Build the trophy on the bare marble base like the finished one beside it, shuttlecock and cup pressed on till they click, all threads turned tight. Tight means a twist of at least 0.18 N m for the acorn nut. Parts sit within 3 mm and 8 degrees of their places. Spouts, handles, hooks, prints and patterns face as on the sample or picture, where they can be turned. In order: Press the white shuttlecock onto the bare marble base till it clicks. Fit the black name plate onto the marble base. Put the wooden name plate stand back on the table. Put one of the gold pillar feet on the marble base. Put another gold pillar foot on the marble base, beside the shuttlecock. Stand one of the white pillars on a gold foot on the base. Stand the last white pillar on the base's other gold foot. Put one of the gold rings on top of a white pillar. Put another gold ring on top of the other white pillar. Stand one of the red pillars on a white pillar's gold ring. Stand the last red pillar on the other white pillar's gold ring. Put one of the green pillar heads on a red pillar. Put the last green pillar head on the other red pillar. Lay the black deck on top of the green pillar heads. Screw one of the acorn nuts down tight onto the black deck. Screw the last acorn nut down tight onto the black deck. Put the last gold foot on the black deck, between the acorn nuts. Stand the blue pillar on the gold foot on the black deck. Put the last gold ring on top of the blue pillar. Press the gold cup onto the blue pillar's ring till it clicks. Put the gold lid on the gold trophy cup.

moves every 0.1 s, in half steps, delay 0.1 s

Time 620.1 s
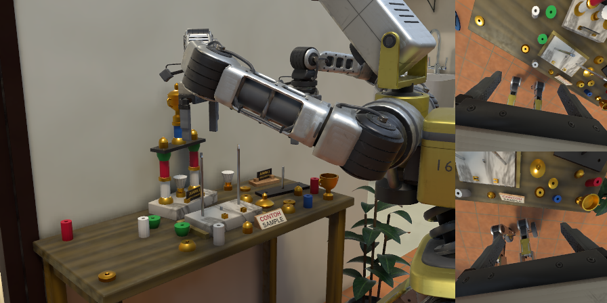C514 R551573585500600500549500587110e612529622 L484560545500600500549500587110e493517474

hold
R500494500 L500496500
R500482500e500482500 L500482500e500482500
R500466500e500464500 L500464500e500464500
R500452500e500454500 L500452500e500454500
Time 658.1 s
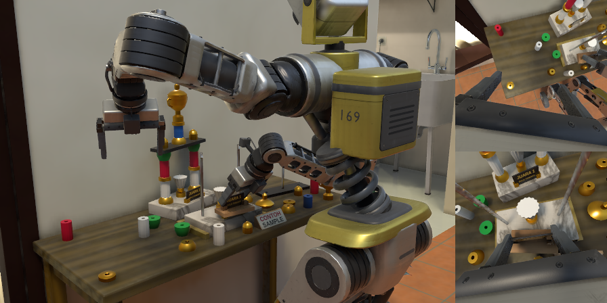C514 R502612576454576546571500571074e586598581 L447565518490590541597500523110e475504428

R500532504
hold
R503532505
hold
R505532504
R504532502
R503532501
hold
R500532500
hold
R498532501
R499534503
R502534503
hold
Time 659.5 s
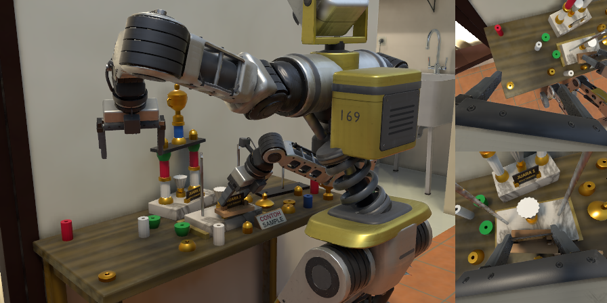C514 R502612576454576546571500571074e586598581 L447565518490590541597500523110e475504428

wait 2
R501528502
R502522503
R502518503
R501516502
hold
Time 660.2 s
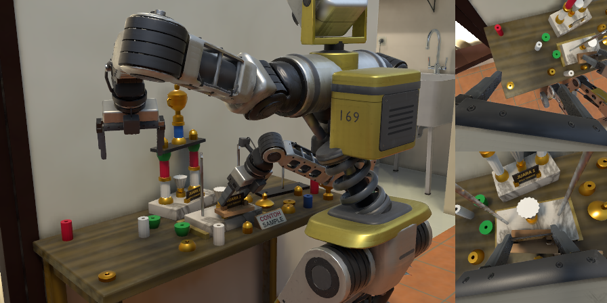C514 R502612576455577545571500571074e586598581 L447565518490591541597500523110e475504428

hold
R502518503
R504520502498498497500
R504524502
R504526502
R504530502e510498508
R504534502
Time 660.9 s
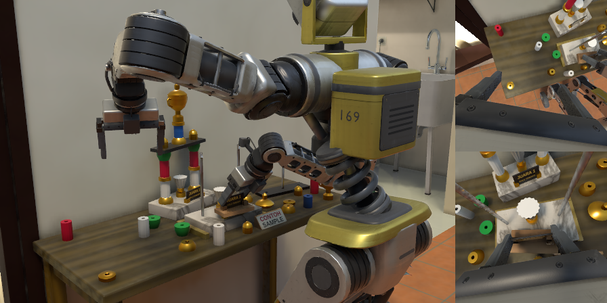C514 R502612576454576545570500571074e586598581 L447565518490590541597500523110e475504428

hold
hold
R502534503
R500532504
R503530505
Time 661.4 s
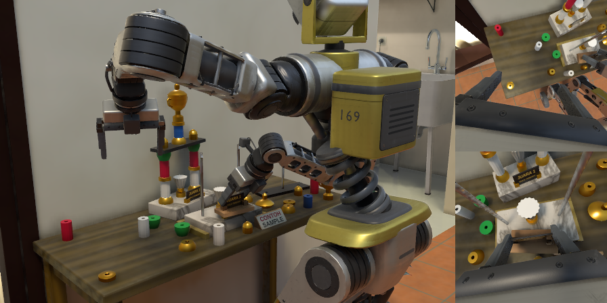C514 R502612576454576546570500571074e586597582 L447565518490590541597500523110e475504428

hold
R505530504
R507530503
R505530501
R504530500
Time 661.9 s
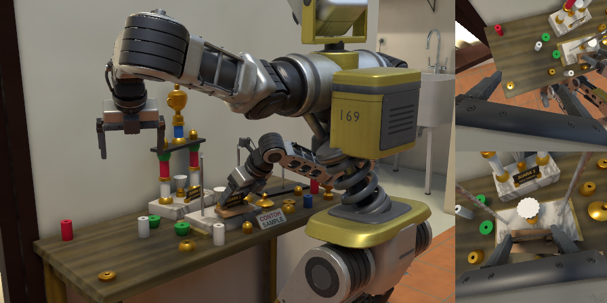C514 R502612576454576546570500571074e586597582 L447565518490590541597500523110e475504428

R503530501
R502530499
R500530500
R501532502
hold
R504534502
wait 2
R503522501
R503510501
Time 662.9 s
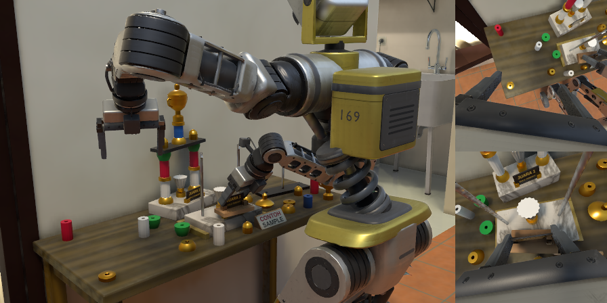C514 R502612576454576546570500571074e586597582 L447565518490590541597500523110e475504428

R503494501
R502478499
R500470500
R500478500
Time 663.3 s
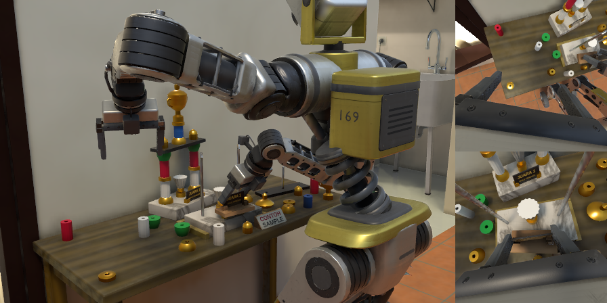C514 R502611576455578544570500571074e585597581 L447565518490591541597500523110e475504428

R500488500
hold
hold
hold
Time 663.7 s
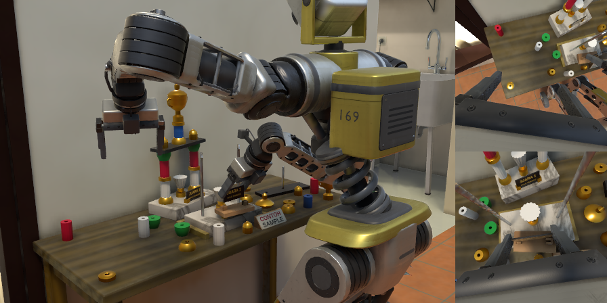C514 R502606575456578544570500571074e583597581 L447565518490591541597500523110e475504428

R505492504500498500500 L494506513500504500460
R512482512 L489510528503508501460
R522480524500496500500e516496526 L495518538505516501460
R532482534500496500500e531494535 L509526541508524502460
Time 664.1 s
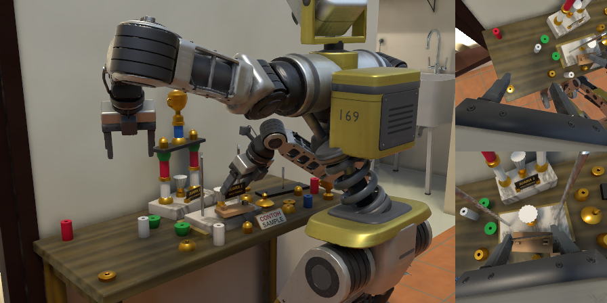C514 R504604577455578543569500572074e584597582 L446566522492590543598500518068e471507430

R542478538e537494534 L523534545512530500464
R544472534 L530538545514534501500
R537474529500500500500 L537540545514536501500
R527480521 L543542544513536499500
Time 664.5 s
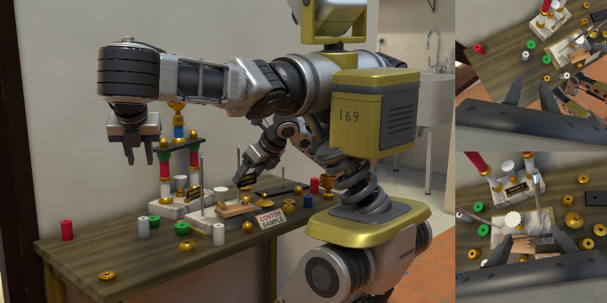C514 R512598584454578543568500573074e590595589 L451574532502586551600500495032e464514433

R513490511 L550544544512534497500
L555544544514534496500
R500500500 L562544544516536495500
L565544545516536495500
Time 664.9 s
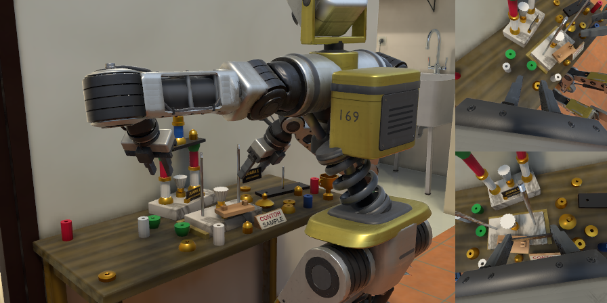C514 R515596587454578543568500573074e593595591 L462583541519580557595500470032e458523439

L568546547515534493500
L571546548515534493500
L571542548515534491500
L570542549514534489500
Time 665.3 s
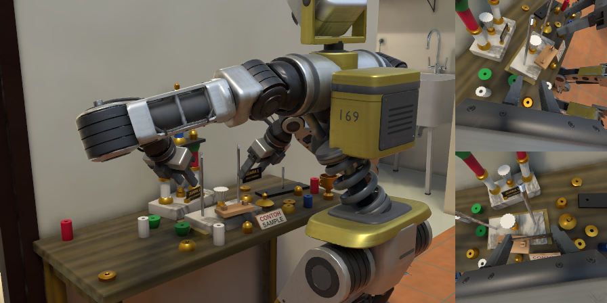C514 R515596586454578543568500573074e593595591 L477593551537572558584500446032e452538447

L565540554513534490500
L563540553513532490500
L558538549510532489500
L550538544508530490500e505558567
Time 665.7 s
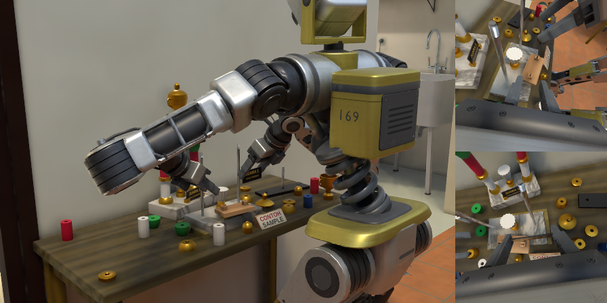C514 R515597586454578543568500573074e593595591 L489600561555564554570500429032e451556460

L537534534506522491500
L522528521504512495500
L511516510502506499500
hold
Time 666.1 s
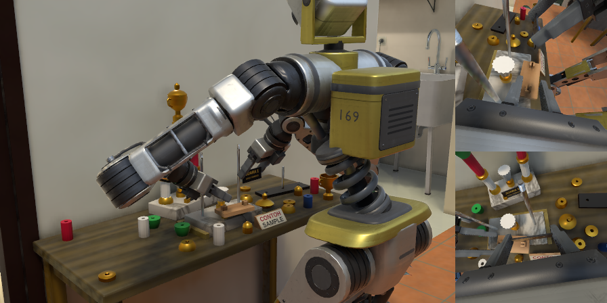C514 R515596586454578543568500573074e593595591 L498608569568557546557500418032e453566472

L498500501500500500500
hold
L500502500
L500510500
L497518499
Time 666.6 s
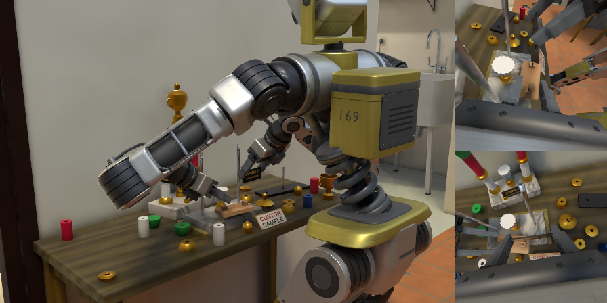C514 R515597586454578543568500573074e593595591 L498609569568557546556500417032e453567473

L497522499
L500522500
L503518501
L500514500
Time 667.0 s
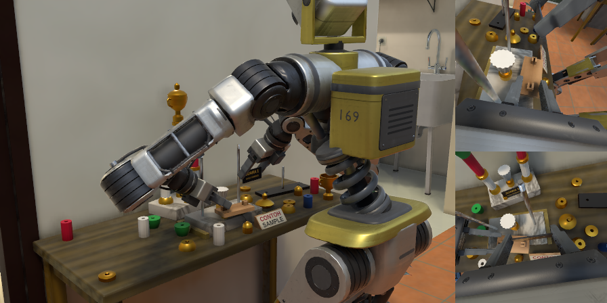C514 R515597586454578543568500573074e593595591 L498613569568557546556500417032e454568473

hold
hold
hold
L500500500500500500468
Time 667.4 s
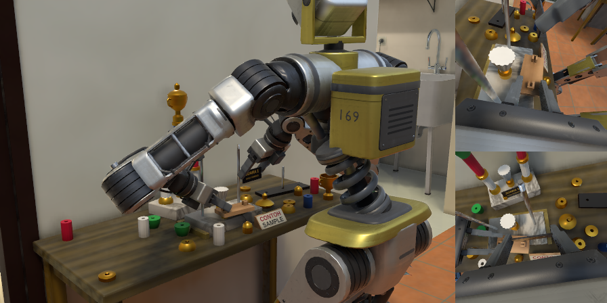C514 R515597586454578543568500573074e593595591 L498614569568557546556500417032e454569473

hold
hold
hold
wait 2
L496484493
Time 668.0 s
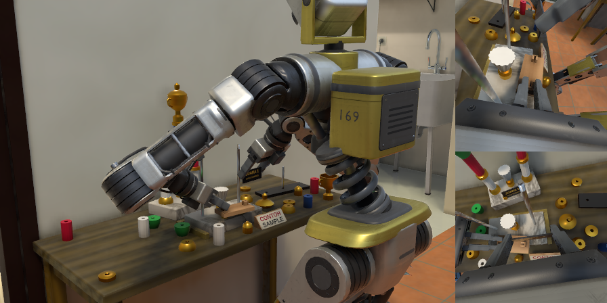C514 R515597586454578543568500573074e593595591 L498614569568557546556500417012e454569473

L491470482
L481464460
R497502499 L469468437
R489514493 L459472417
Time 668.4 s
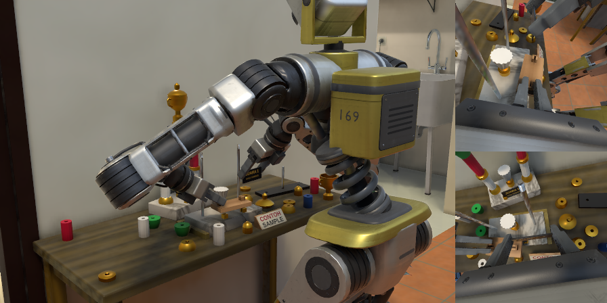C514 R515597587454578543568500573074e593595591 L495608563567558546556500417012e453565469

R478530483 L454472409
R465546472 L452472410
R457556463501502502500 L456472419
R458546462 L465478439
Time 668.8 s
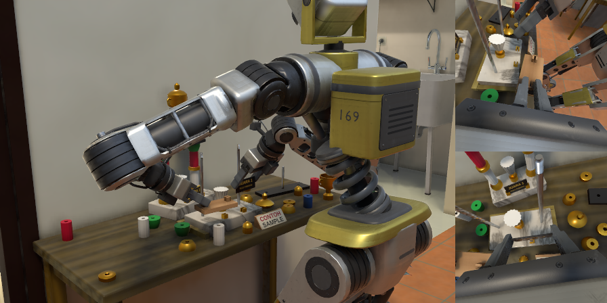C514 R509604582454578543568500573074e591596588 L485602544567558546557500418012e453551452

R465532465502504503500 L474484462
R475526478 L486492481
R488526488e495502496
R496516498
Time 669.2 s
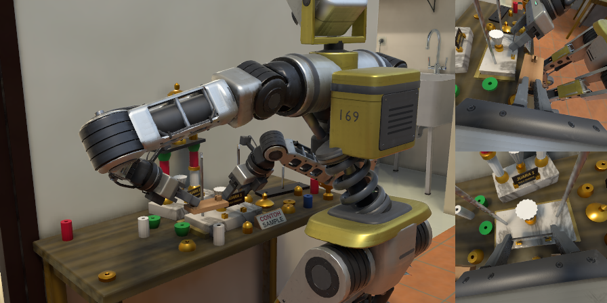C514 R503611576454576545570500571074e587598581 L480600537568557546556500417012e454541445

R500506500
hold
hold
R500504500499502498500
R500508500
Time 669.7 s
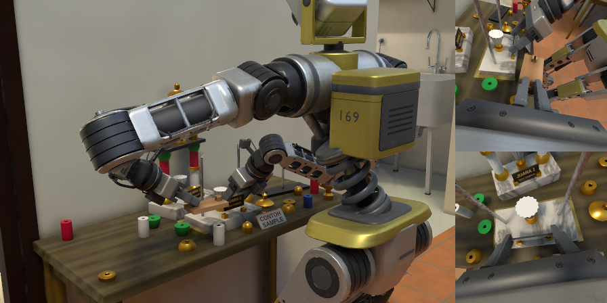C514 R502613576454577545570500572074e587598582 L480600537568557546556500417012e454541445

R500510500497500499500
R502508499
R502508499
R500510500
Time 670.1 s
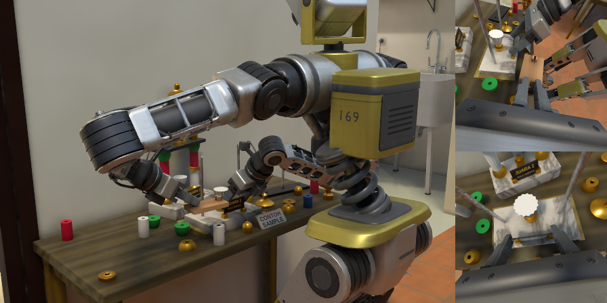C514 R502615576455577544570501571074e588598582 L480600537568557546556500417012e454541445

hold
hold
hold
R500504500
R500510500
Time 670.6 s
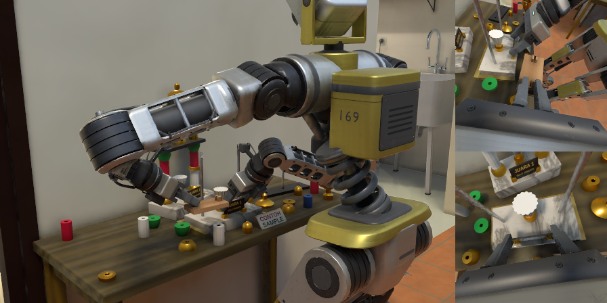C514 R502616576455578544570501571074e588598582 L480600537568557546556500417012e454541445

R500512500
R500508500500500500513
hold
R500502500
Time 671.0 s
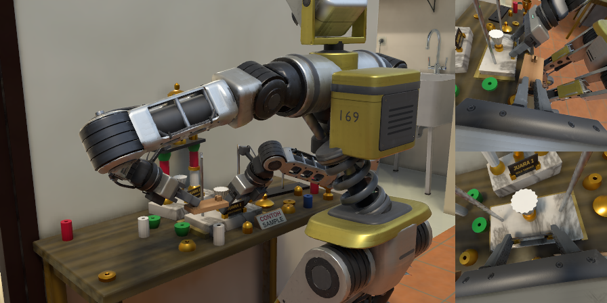C514 R502618576455577544570501571086e589598581 L480600537568557546556500417012e454541445

hold
hold
hold
hold
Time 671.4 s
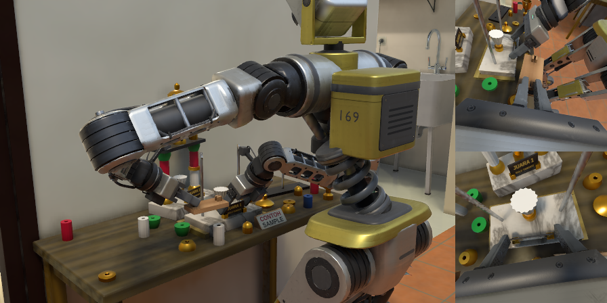C514 R502618576455578544570501571087e589598581 L480600537568557546556500417012e454541445

hold
hold
hold
hold
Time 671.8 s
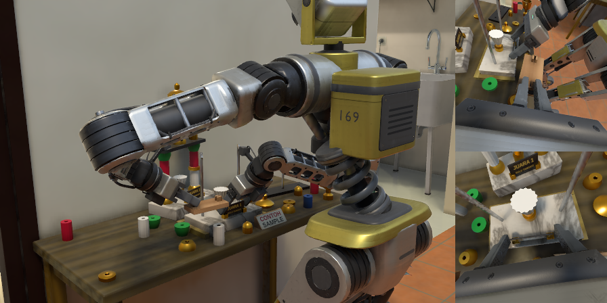C514 R502618576455578544570501571087e589598581 L480600537568557546556500417012e454541445

hold
hold
hold
R501486497500496500500
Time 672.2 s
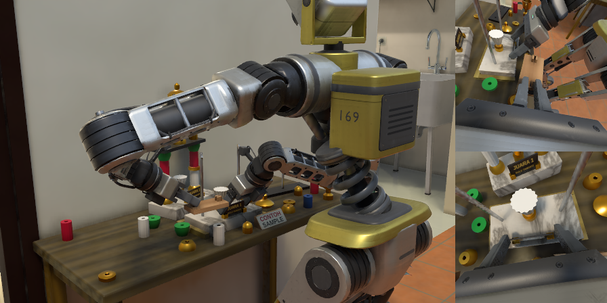C514 R502618576455578544570501571087e589598581 L480600537568557546556500417012e454541445

R501474495499492498500
R502470492499486498500
R502472492499482498500
R500472493498476497500
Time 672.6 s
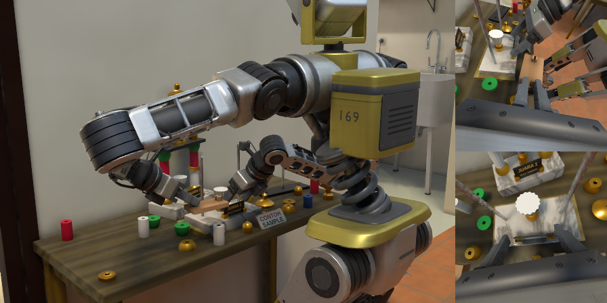C514 R503614575453578541566501575087e588598583 L480600537568557546556500417012e454541445

R499470491497472495500
R498470489497468495500e494486532
R497470488497464495500
R497474488497464495500
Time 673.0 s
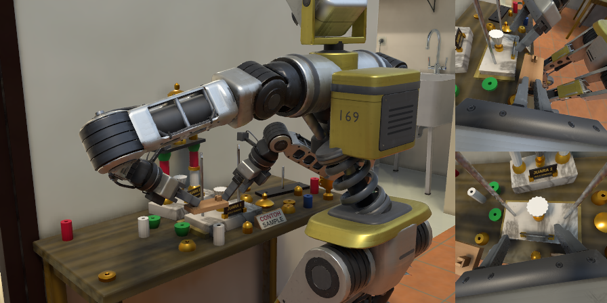C514 R503607573448580529549500587087e588596588 L480600537568557546556500417012e454541445

R498476485499464494500
R497476483499464494500
R495476484498464492500
R493478481499464491500
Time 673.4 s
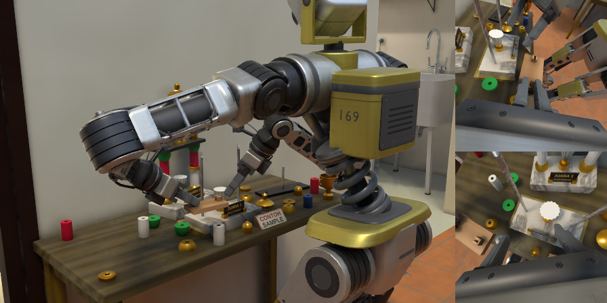C514 R502602570446582515527500596087e586593594 L480600537568557546556500417012e454541445

R493480476499466491481
R492482475498466489500
R490482471500466488500
R487486468502466487500
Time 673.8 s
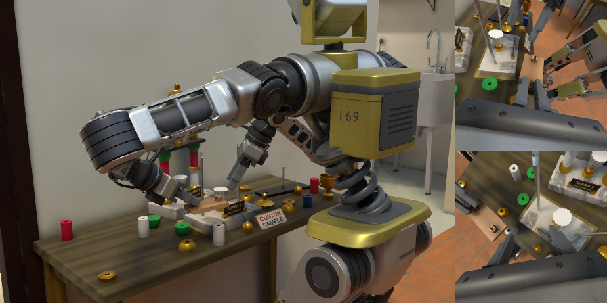C514 R500597565450587499498500600068e579590597 L480600537568557546556500417012e454541445

R484488463502466487500
R482490459503466486500
R481494458505466485500e439466504
R482498455507468484500e436456511
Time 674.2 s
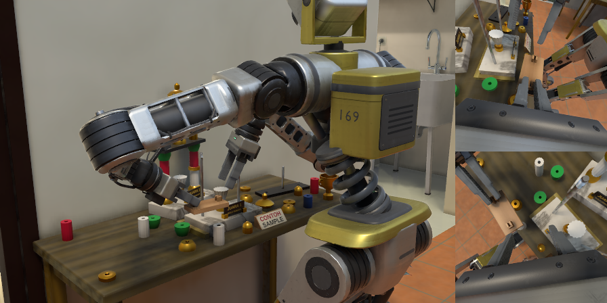C514 R498595558459590490476500597068e568585597 L480600537568557546556500417012e454541445

R480500456507470484500e437452508
R482504459507472484500e443456502
R484508465506476487500e452460501
R488514477505484492500e469470503
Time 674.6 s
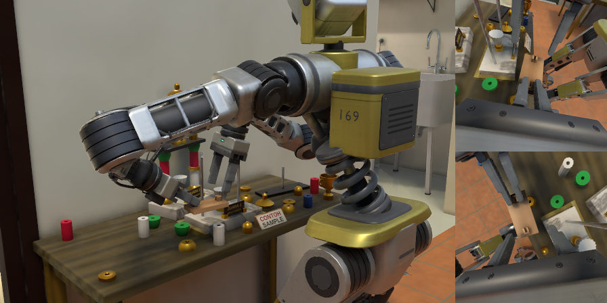C514 R493595548474596486452500588068e555576598 L480600537568557546556500417012e454541445

R493516485502490496500e483482503
R498510492501494497500e494492501
hold
hold
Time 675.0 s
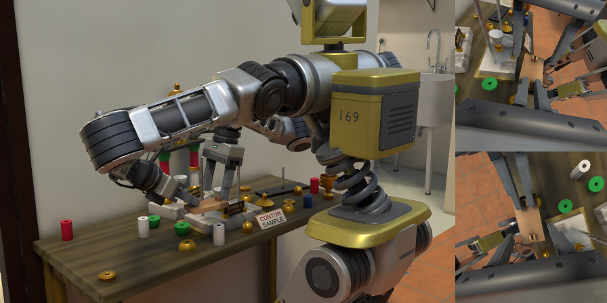C514 R491598544480597486444500583068e550571599 L480600537568557546556500417012e454541445

hold
R498510501
R498520501500502500500
R500526500
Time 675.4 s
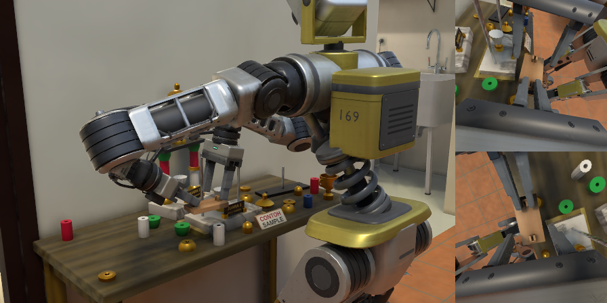C514 R491599544480597486444500583068e550571599 L480600537568557546556500417012e454541445

R500524500
R500520500
R500514500
hold
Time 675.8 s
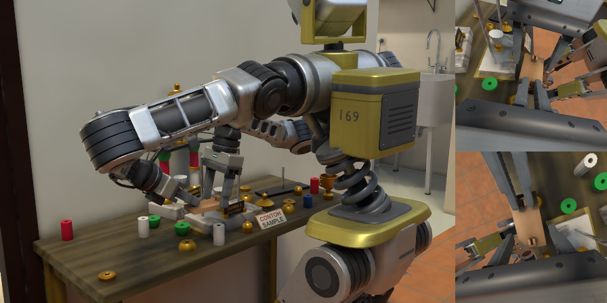C514 R491603544480597486444500583068e552573598 L480600537568557546556500417012e454541445

R500502500
R500500500500500500474
hold
R500500500
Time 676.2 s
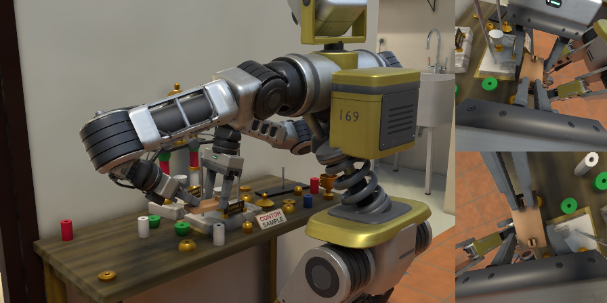C514 R491604544480597486444500583059e552574598 L480600537568557546556500417012e454541445

hold
hold
hold
R500500500500500500490 L500500500500500500532
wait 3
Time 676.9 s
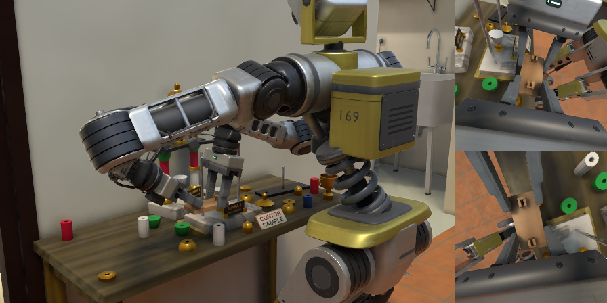C514 R491604544480597486444500583049e552574598 L480600537568557546556500417044e454541445

hold
hold
R514504508
R529506517
R544506527
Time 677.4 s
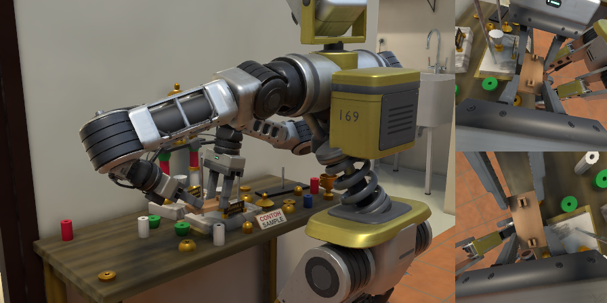C514 R493605545480597486444500583049e553574599 L480600537568557546556500417044e454541445

R555502537
R568500550
R579498560
R581498568
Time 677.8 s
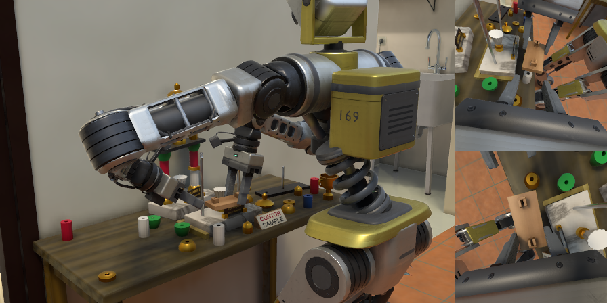C514 R504605553480597486444500583049e564576607 L480600537568557546556500417044e454541445

R578496574
R572496580
R565498584
R555498591
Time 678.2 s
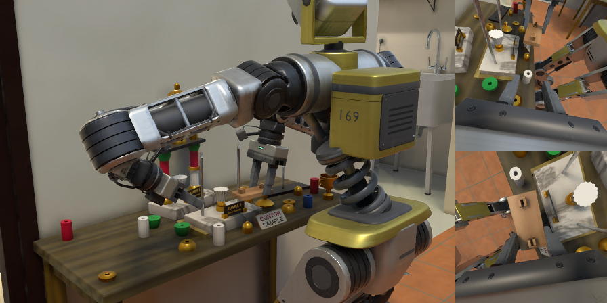C514 R522604570480597486444500583049e585574618 L480600537568557546556500417044e454541445

R545498597
R533498601
R526496604
R516496607500502500500
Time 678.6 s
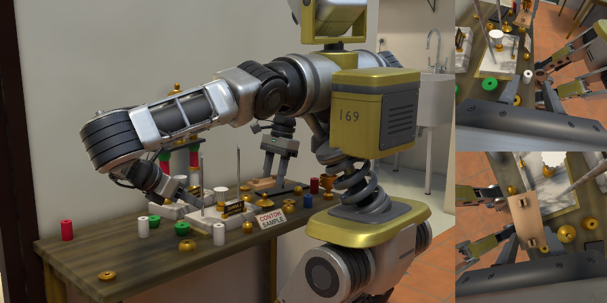C514 R531604591480597486444500583049e606565625 L480600537568557546556500417044e454541445

R510494609
R505494609501502502500
R504494607503502501500
R504494607502504499500
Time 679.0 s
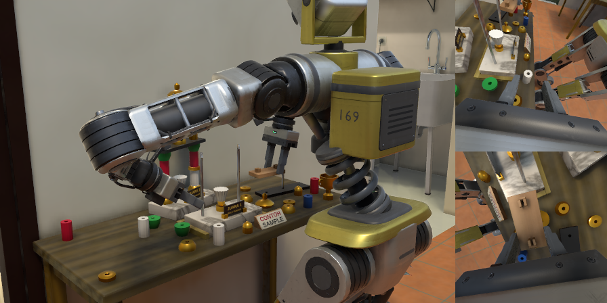C514 R534603614480597486445500584049e616557627 L480600537568557546556500417044e454541445

R503494608
R500498608500504500500
R500500608501504502500
R502506607501504502500
